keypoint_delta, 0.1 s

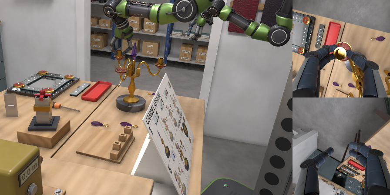R 290 288 1641, -32 91 25, 28 34 -90, 38, tips 0 -28 146, 12 27 146, -12 27 146. L -105 350 1371, -17 93 33, 98 18 -1, 20, tips 0 20 145, 12 -18 146, -12 -17 146. Base. Camera 602, 3 39 92, 100 -9 0

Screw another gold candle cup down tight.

R501500500500501495498498503t500501500i500500500m500500500 L499499499490498500519504502t500493498i500507498m500505498 B500500500
